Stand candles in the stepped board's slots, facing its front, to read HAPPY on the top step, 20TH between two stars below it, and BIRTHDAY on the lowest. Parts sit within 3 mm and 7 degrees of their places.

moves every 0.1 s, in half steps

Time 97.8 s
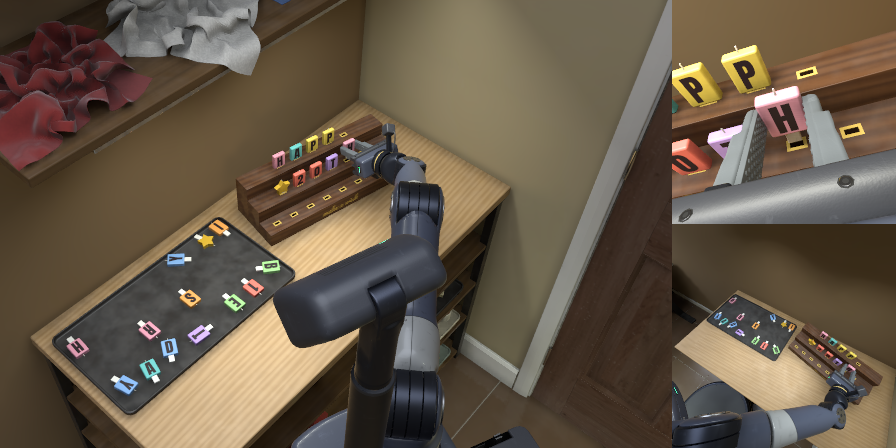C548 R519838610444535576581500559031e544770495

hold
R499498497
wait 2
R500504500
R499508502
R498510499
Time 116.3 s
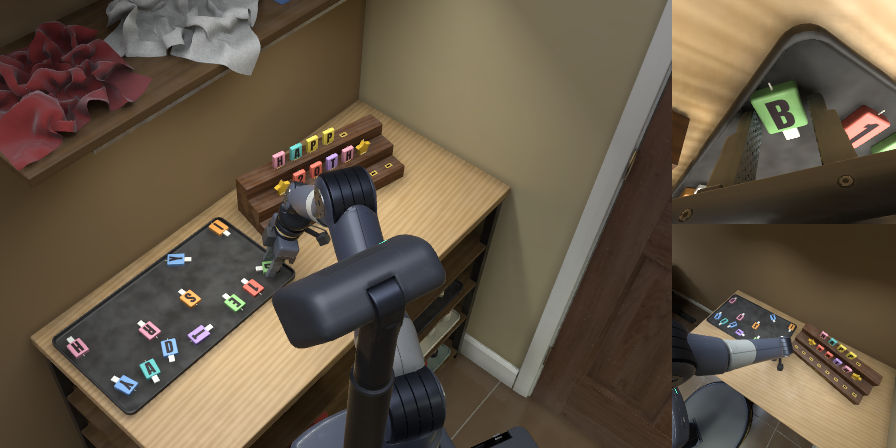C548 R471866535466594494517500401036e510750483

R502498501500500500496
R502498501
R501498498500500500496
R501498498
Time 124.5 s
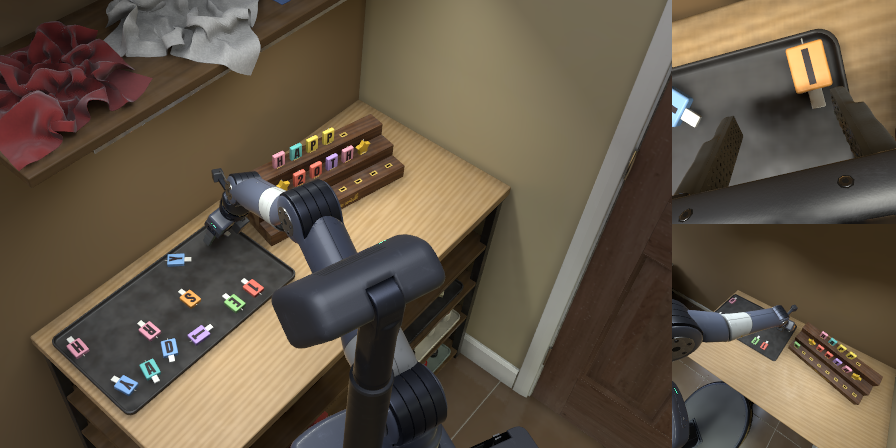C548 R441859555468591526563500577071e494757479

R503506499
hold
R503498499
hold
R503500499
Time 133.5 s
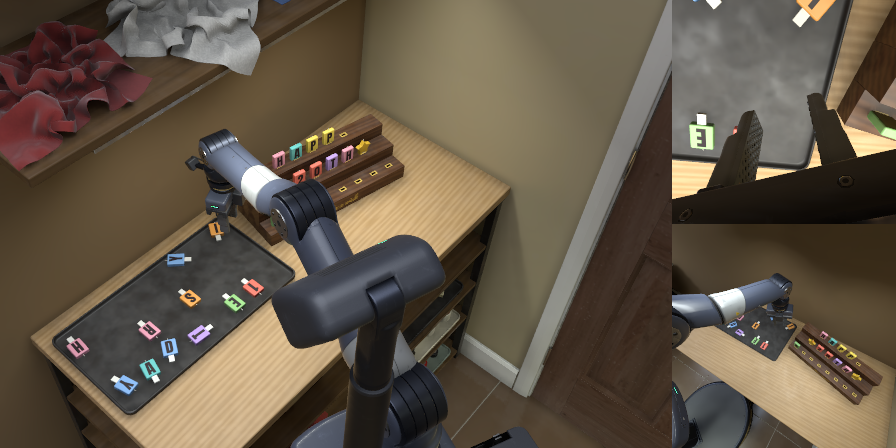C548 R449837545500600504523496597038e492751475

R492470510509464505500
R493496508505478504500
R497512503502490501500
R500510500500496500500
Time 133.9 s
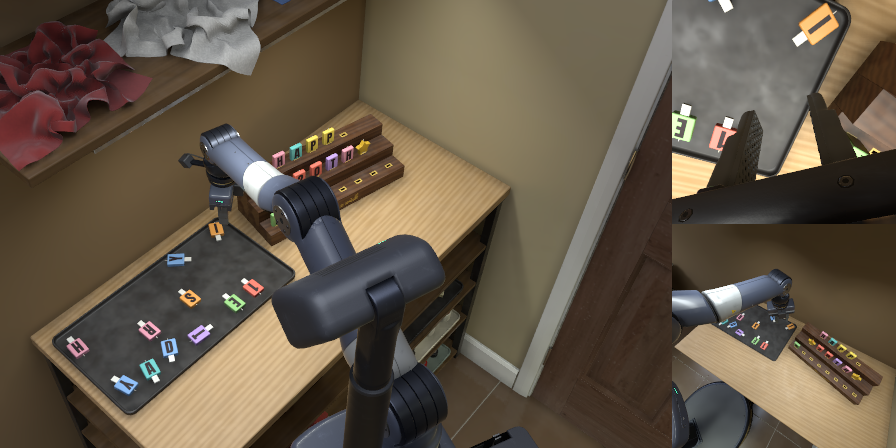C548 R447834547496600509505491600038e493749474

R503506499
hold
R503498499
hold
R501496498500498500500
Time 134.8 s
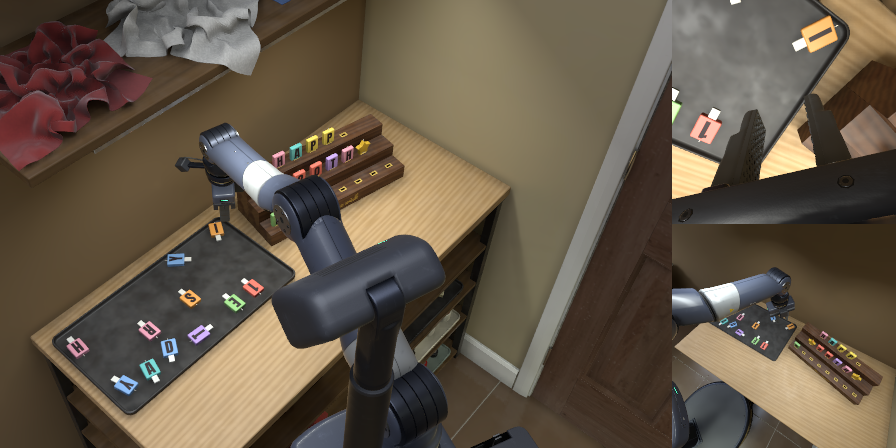C548 R446832547495599512481487597029e493748473

R491512514511422491500
R490524516513416487500
R488536517513412486500
R488544517512410485500
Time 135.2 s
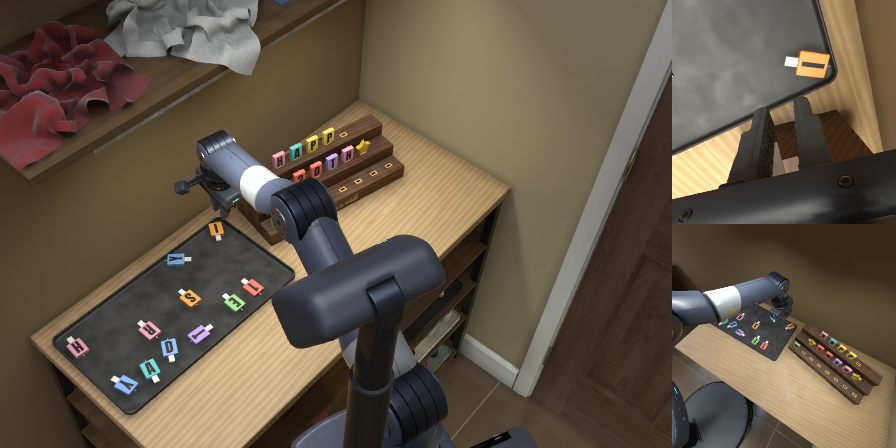C548 R444837551494598518427484566018e491751474

R488554517512412485500
R488558515512414483500
R489558513510420482500
R492556510510430484500
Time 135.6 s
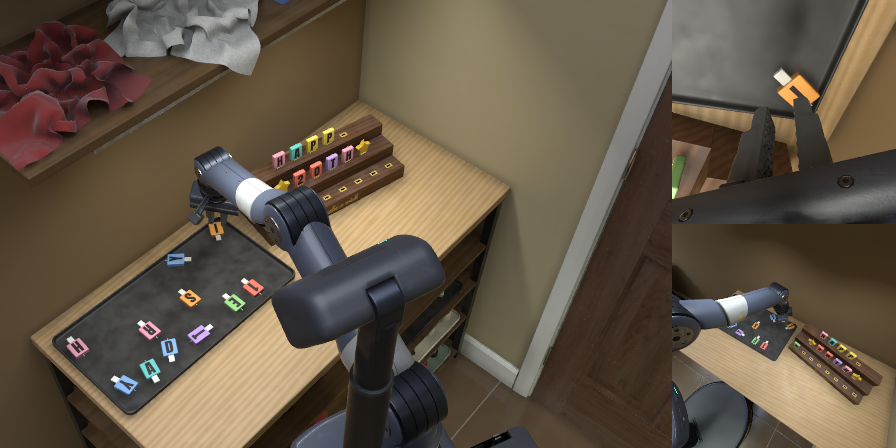C548 R441850554494597522401492507018e488760477

R495550507506446487500
R499542504503458491500
R499528502502474494500
R500516500501486496500
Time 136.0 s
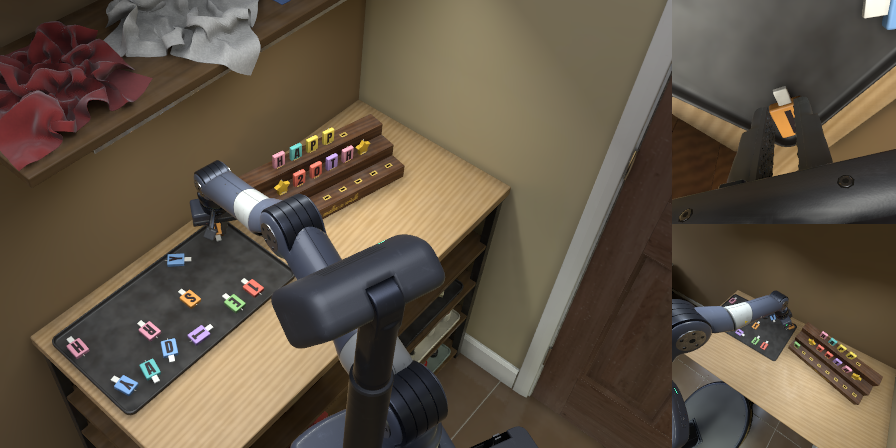C548 R440859556494597523403500475018e487766479

hold
R503502499500498500500
hold
hold
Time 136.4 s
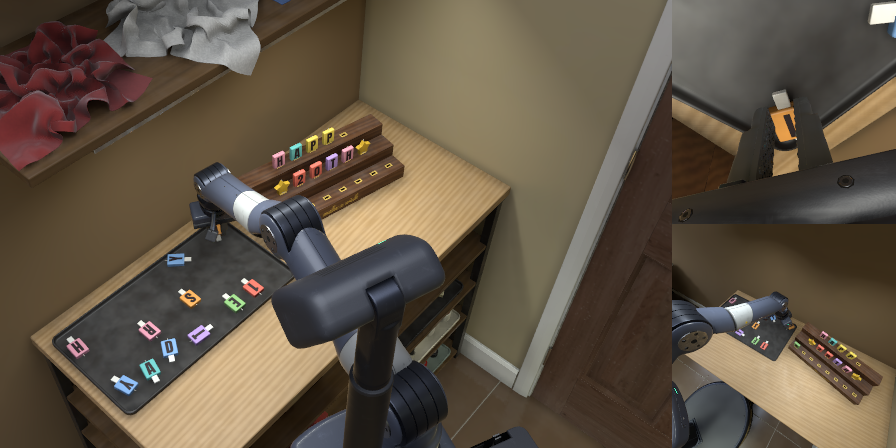C548 R440860556494597523404500472018e486767479

R504510499
R506524500500502500500
R504528499
R503520499
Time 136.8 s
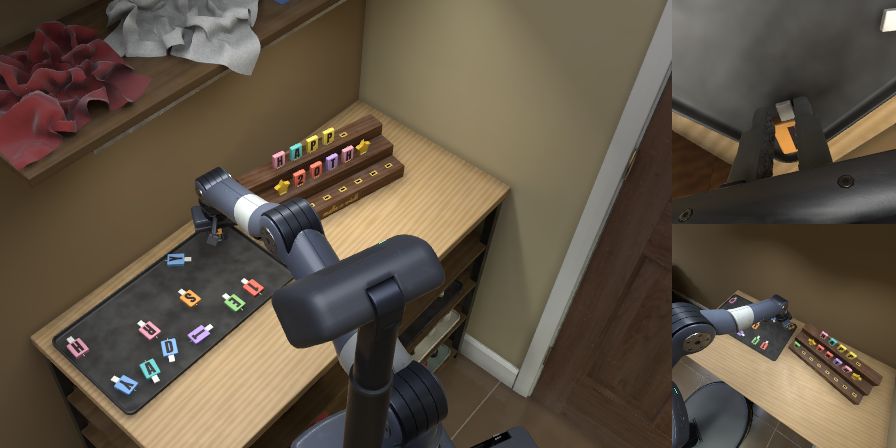C548 R440865556494597523404501473018e486770480

R503512499
R503504499500500500496
R503500499
R503498499501500503496
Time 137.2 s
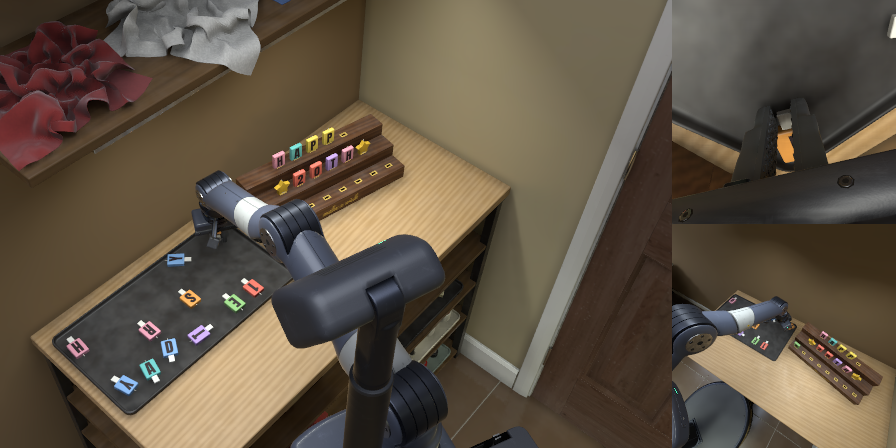C548 R440867556494597523404501473014e486771480

hold
R502498501500500500497
hold
R501498496500502500500
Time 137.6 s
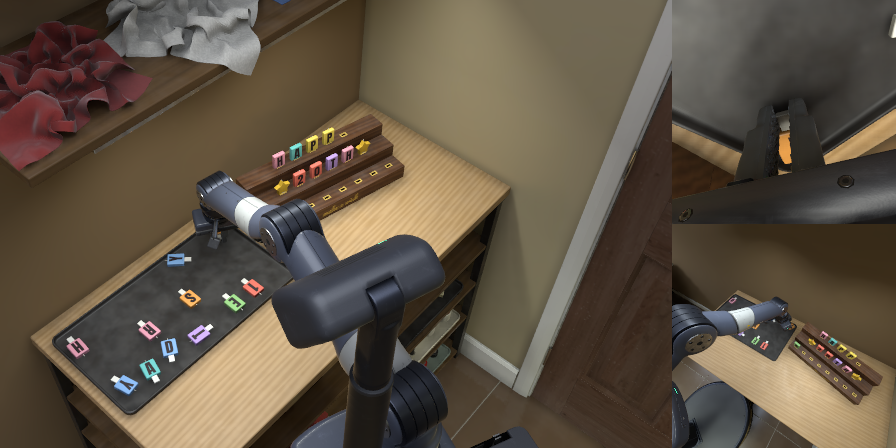C548 R440867556494597523404500473011e486771480

R503494491500516500500
R504492482500532500500
R506494477500540500500
R507498473500546500500
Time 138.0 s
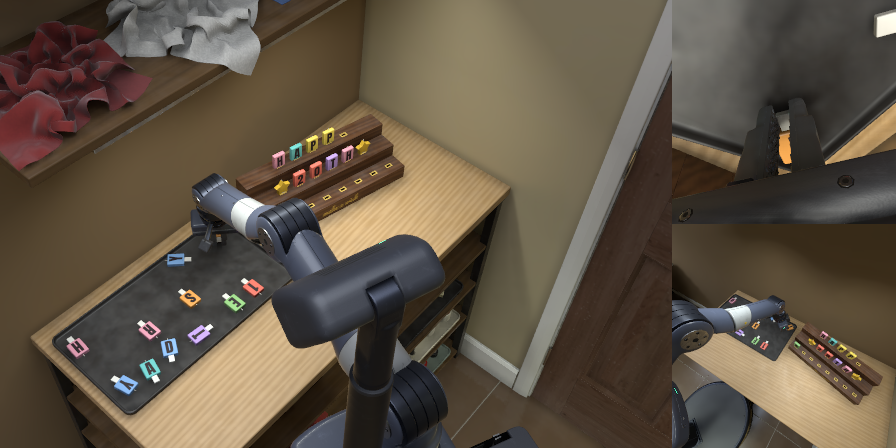C548 R441866553498597524400500492011e485768478

R509498474502548501500
R507498473502548501500
R507498473500548500500
R507498473500546500500
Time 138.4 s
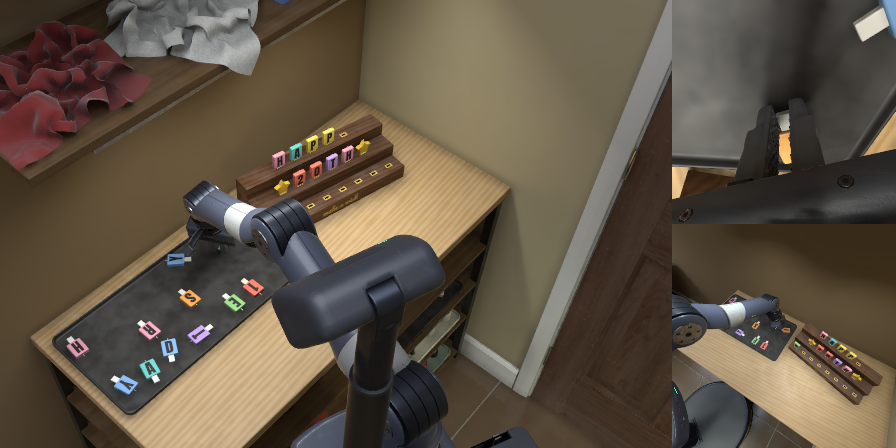C548 R442866547507597523404500528011e483766476

R507498473500546500500
R507498473500546500500
R508500477500538500500
R506502483500528500505
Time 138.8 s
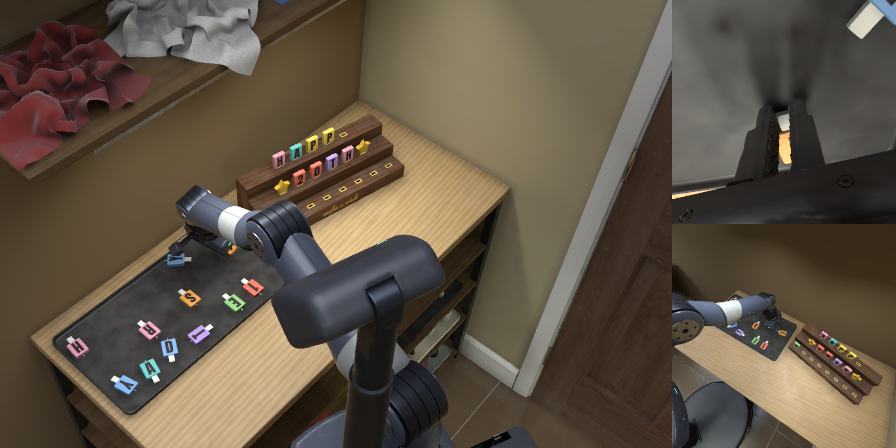C548 R443866542514597520418500558011e481765474

R503502491500516500500
hold
hold
R503496499
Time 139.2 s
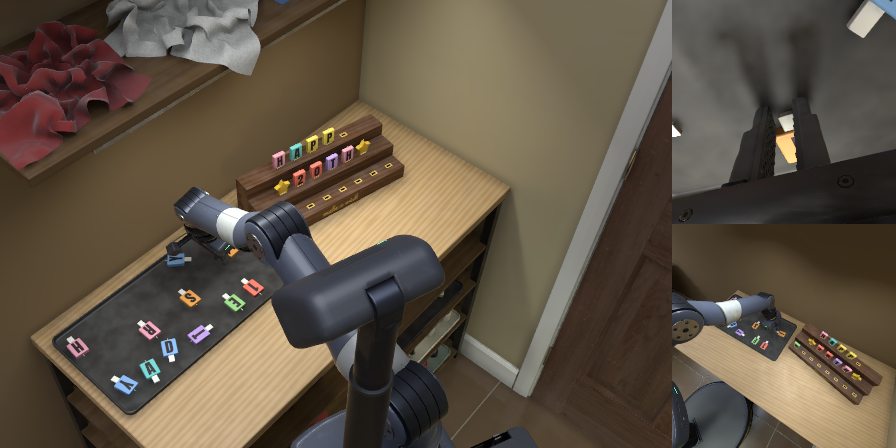C548 R443867541516597519423500563016e480766474

R503484499
R502472501500498500500
R502468501496484499500
R503470499492468497522
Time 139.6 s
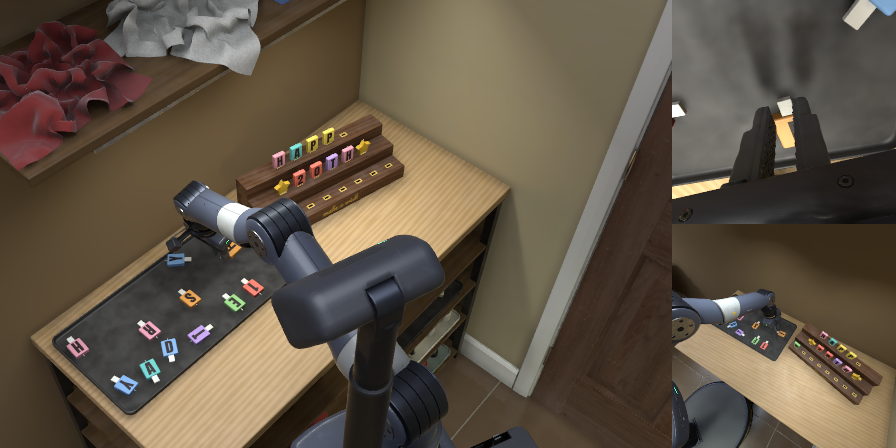C548 R443862541515597518417502556016e481763473

R504470501489450496500
R505472504485438495500
R507474505480426495500
R507476505480420495500
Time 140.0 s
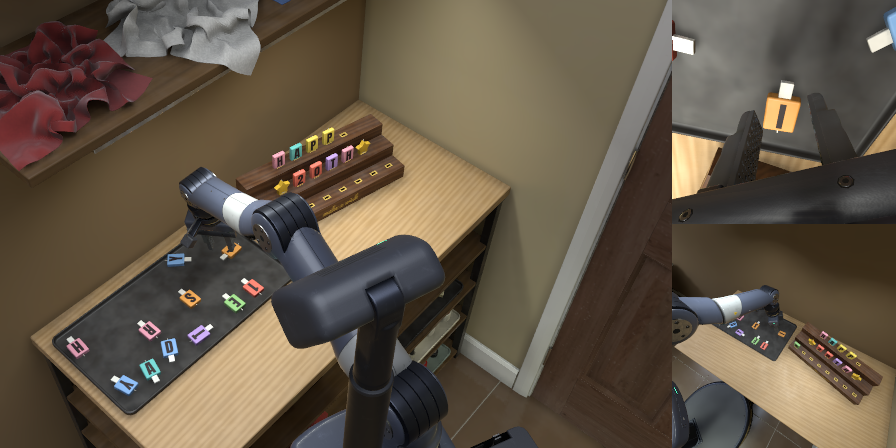C548 R444856541510599512401509510038e484760474

R509480505482416496500
R508484507484414499500
R508488507483412500500
R506490506484414503500
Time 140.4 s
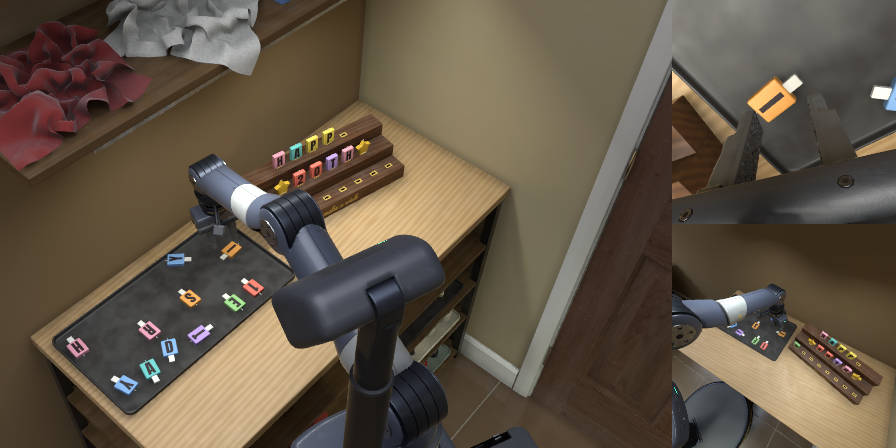C548 R445853543505600505415507447038e487760476

R508494507485414506500
R509496505487412506500
R509498505489412509500
R506500506490412511500
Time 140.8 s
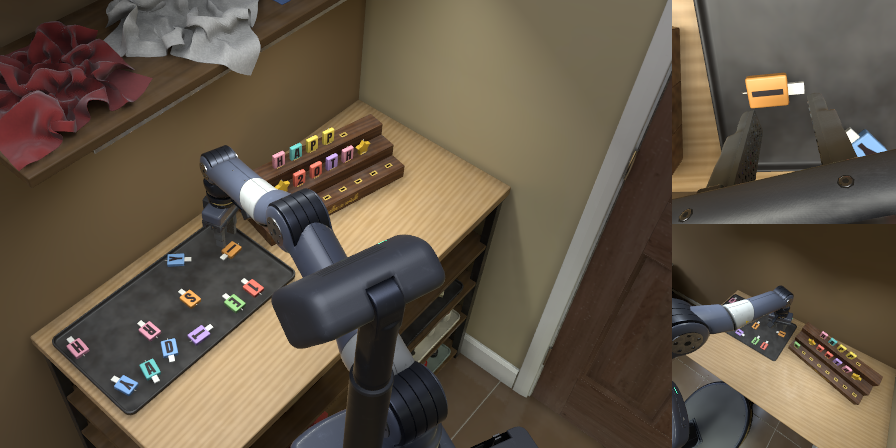C548 R447852545498600497465496407038e489763479

R506502506492412512500
R509506505493412514500
R507510505494414517500
R506512506496414518500
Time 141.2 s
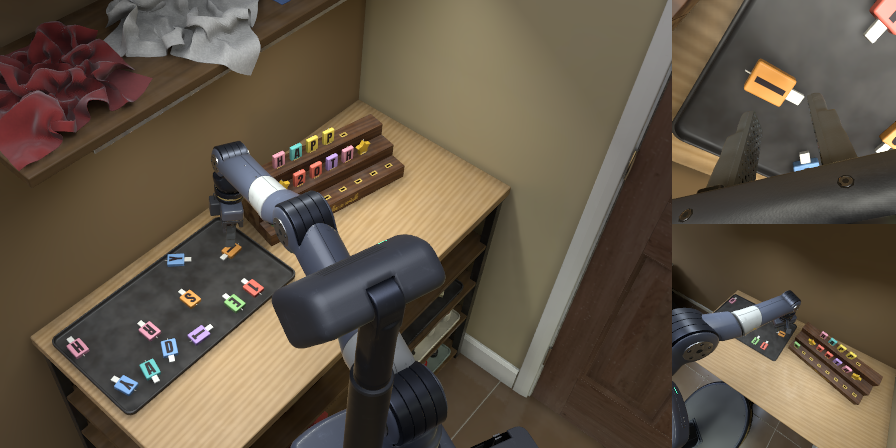C548 R448854546492599488530491405038e492768483

R507516505498422518500
R506518502500432519500
R504520501499444515500
R504518501501458511500
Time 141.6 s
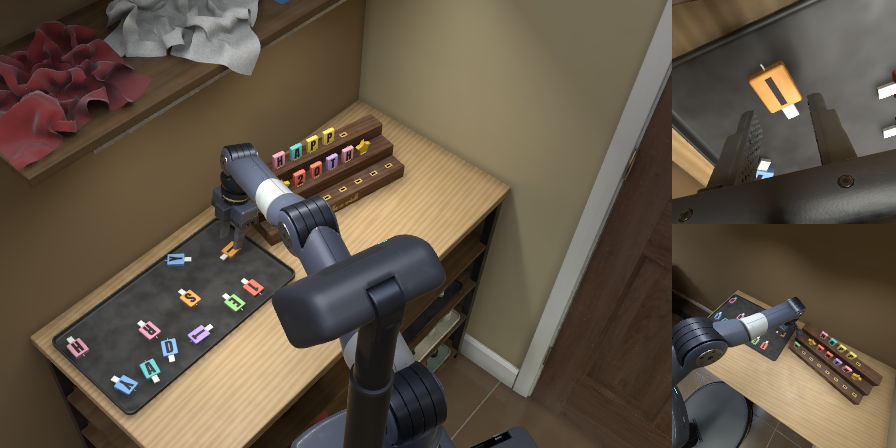C548 R448859547487598482571497429038e494774486

R503514499499472508500
R503508499500484506500
hold
R501500498
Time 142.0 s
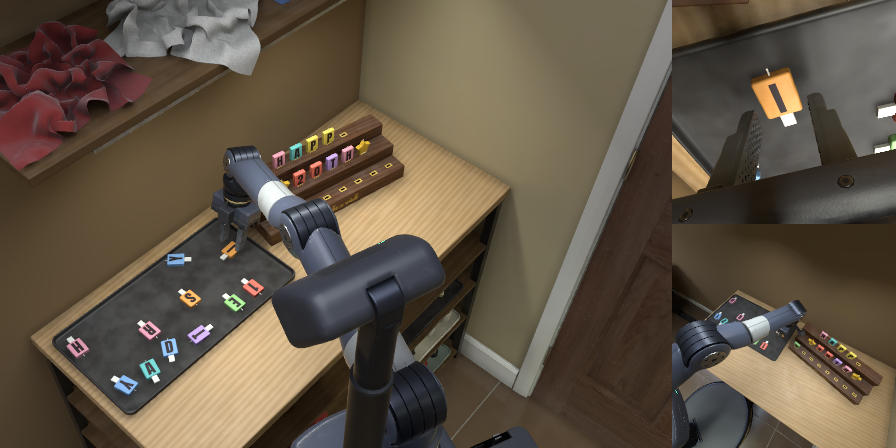C548 R449861547485597481578500437038e494777487

R501498498500500500500
hold
hold
R499512502500496500500
R499524504500494500500
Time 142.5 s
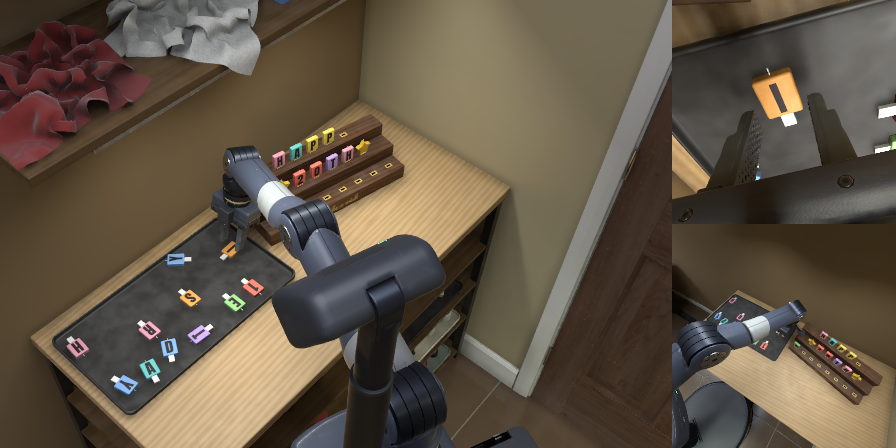C548 R448861547485597481579500438038e494778487

R499528502
R502522501
R502514501
R502504501502500501496
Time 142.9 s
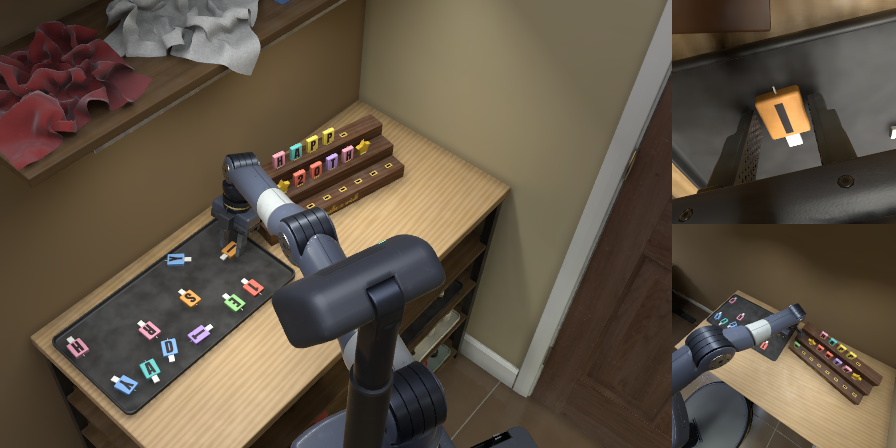C548 R448867548486597480580500440038e494784488

hold
R501498498500500500496
hold
R501500498500500500496
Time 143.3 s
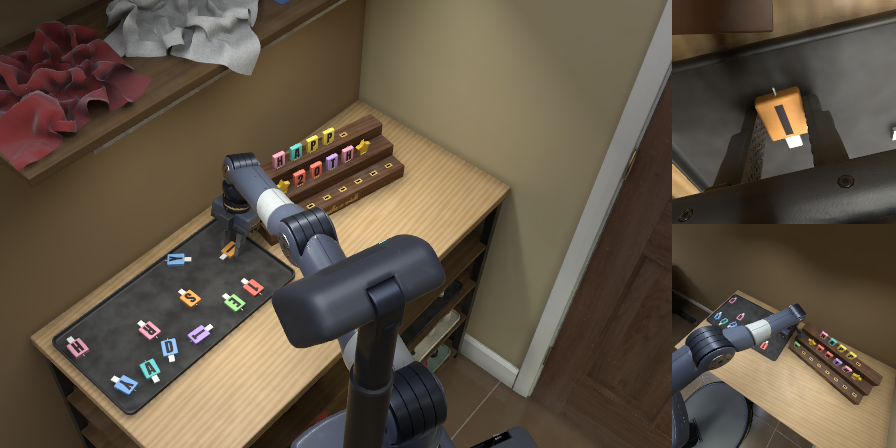C548 R448867548486597481580500440032e494784488

hold
R503496499
R503486499
R503474499
R503470499504498501500
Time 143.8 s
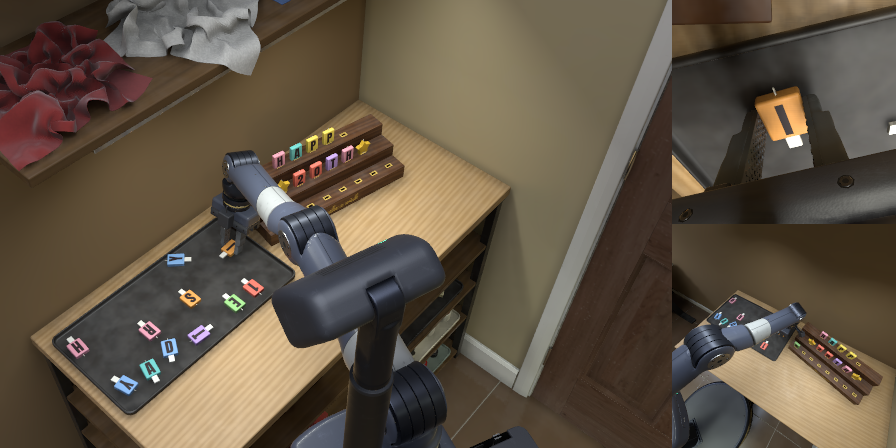C548 R448864548486597481580500440031e494782488

R504472499509496499500
R509474499515492499500
R515470501520490498500
R522466503527488497500
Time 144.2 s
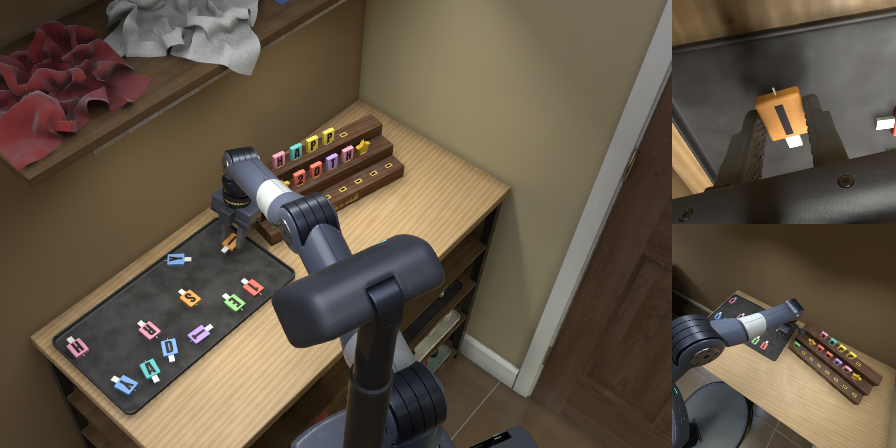C548 R450859548487599490583505444031e494769485

R528464503531484496500
R535464504535480497500
R540466507537478498500
R544468509539476497500
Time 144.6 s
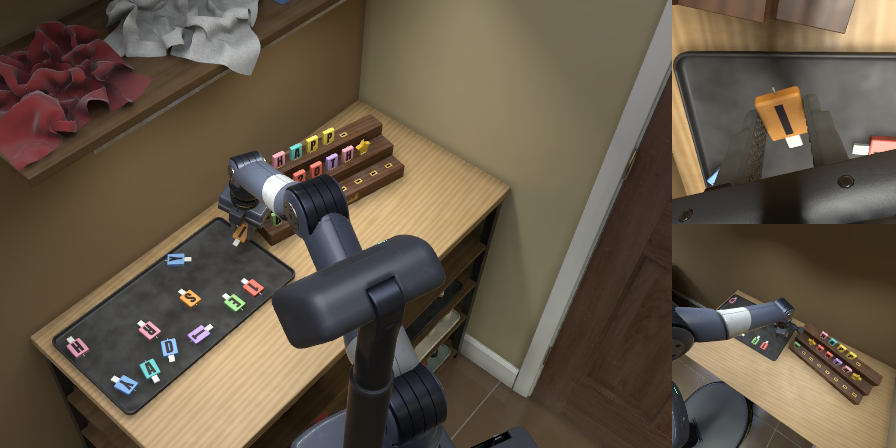C548 R457852549489598514590516459031e498750477

R547468510542474495500
R549470511544470496500
R552472514548466495500
R557472518552462497500
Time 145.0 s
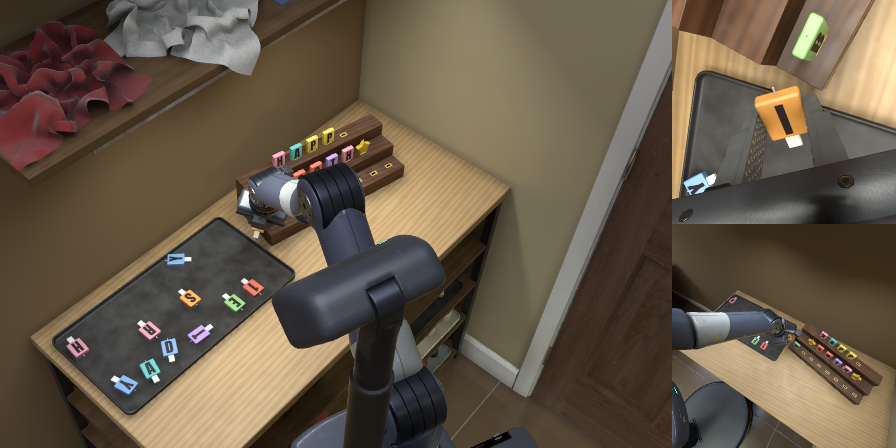C548 R467845552486589543597521487031e504737470

R562474522554460497500
R563478526556458498500
R560482529559458501500
R553490535560458504500
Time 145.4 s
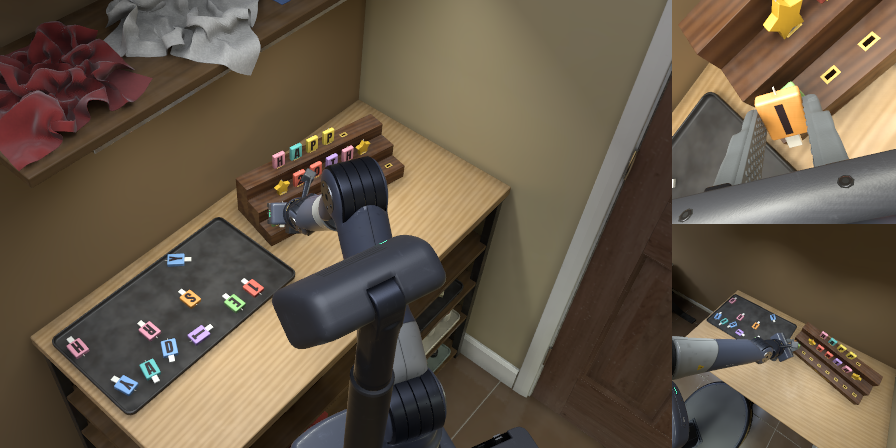C548 R480841557470566569595517526031e514733471

R545500541559460506500
R527510543552466508500
R512518540544474509500
R499520534533480507500
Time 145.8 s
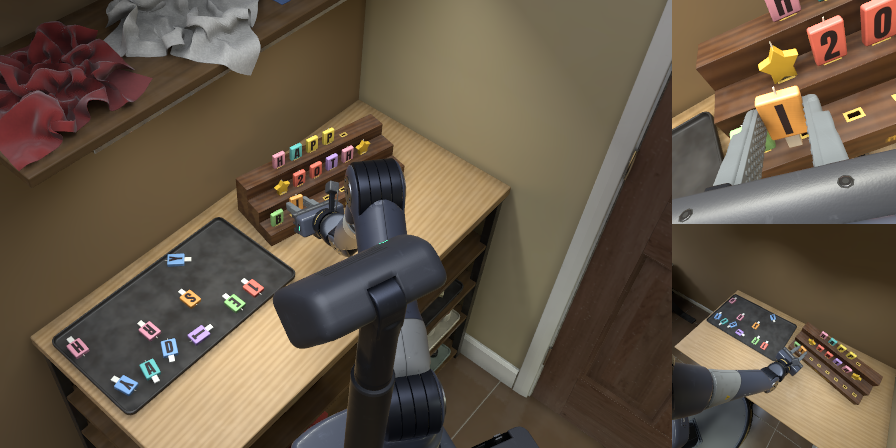C548 R487843566449536578584505553031e523746483

R493516525521486505500
R493512514513492505500
R495506507508496503500
hold
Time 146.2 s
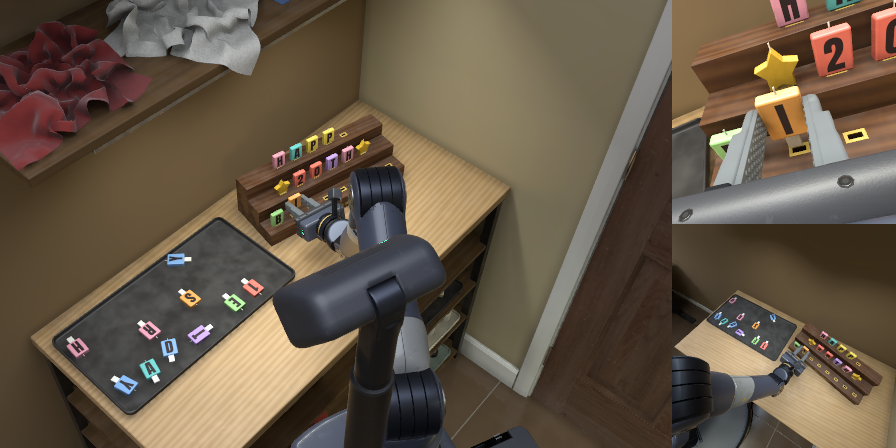C548 R485846570442525578580501560031e524755489

R500498500
hold
hold
R501504498
R501508498
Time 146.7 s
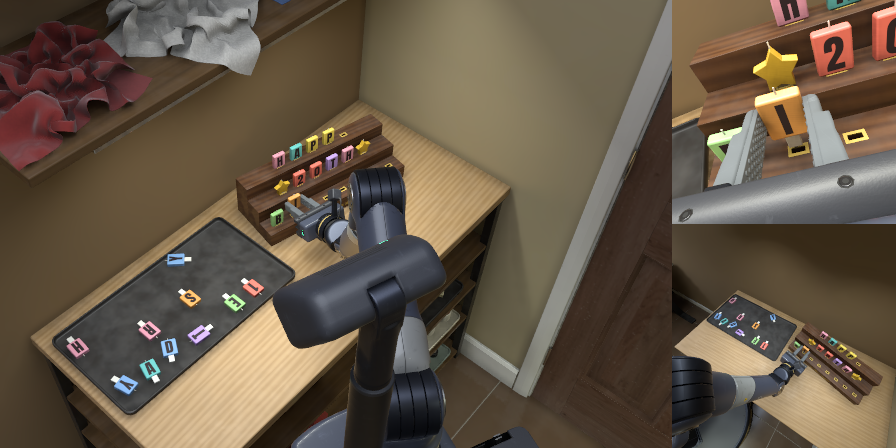C548 R485847570442525578580500560031e524755489

R500510500
R501510498498500499500
R501510498
R503510499
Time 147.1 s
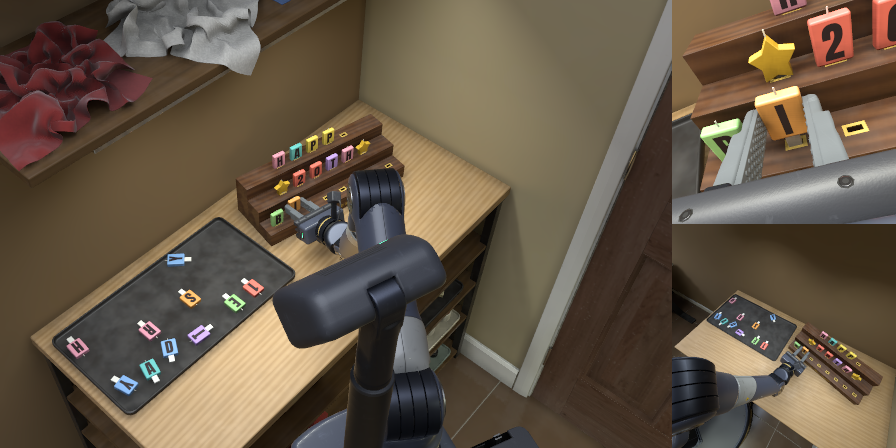C548 R485849570442526577580501560031e524757490

hold
hold
hold
R501506498
R501512498
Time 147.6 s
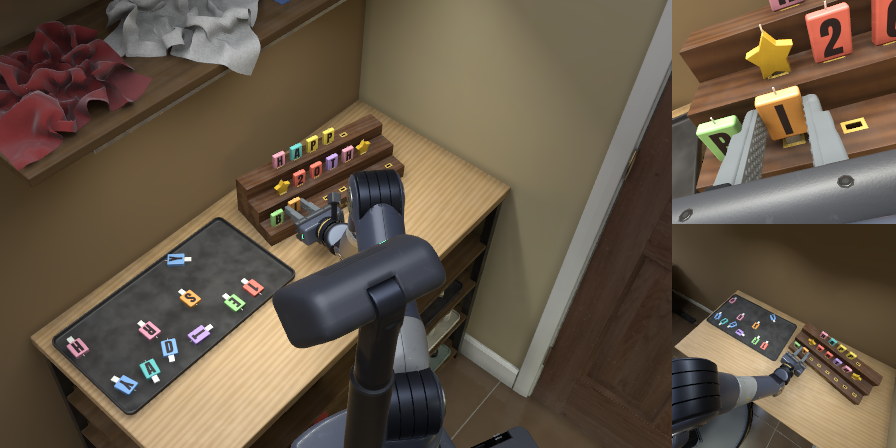C548 R485851570442526577580501560031e524758490

R501514498
R501508498500500500510
R501502498500500500505
hold
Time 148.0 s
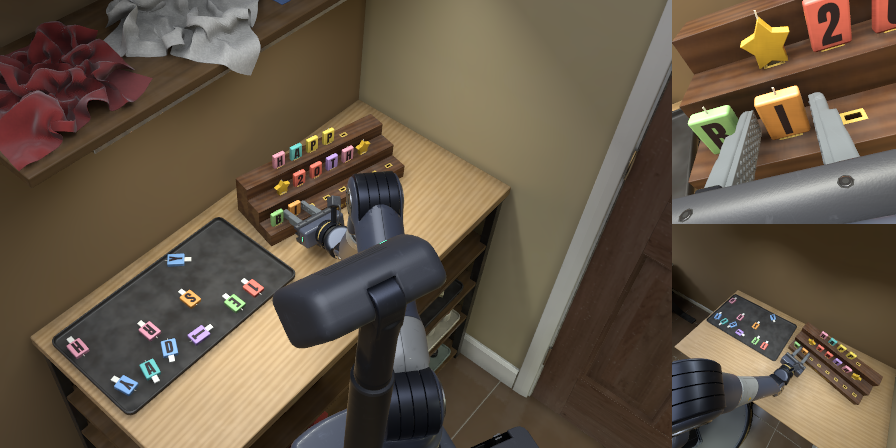C548 R485853570442526577580501560041e524760491

hold
R503498497
R508490488
R513482481499502502500
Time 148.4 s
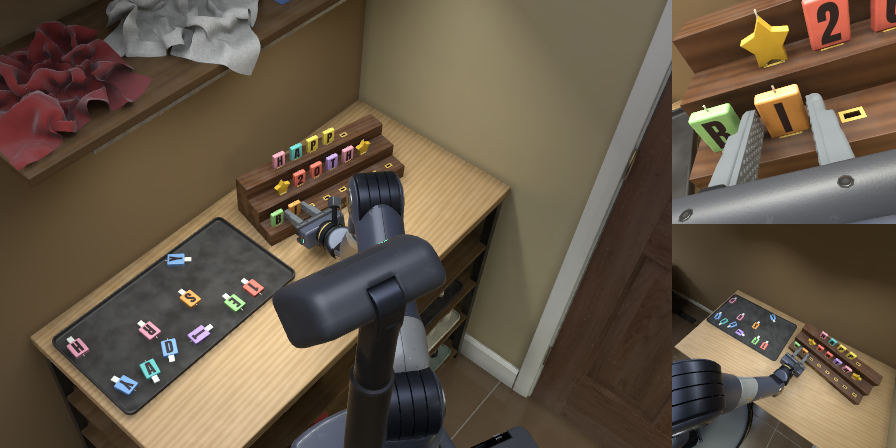C548 R486852569442526577580501560036e524759491

R510480476489506509500
R501484473473512516500
R487484464460518524500
R473486450452522530500
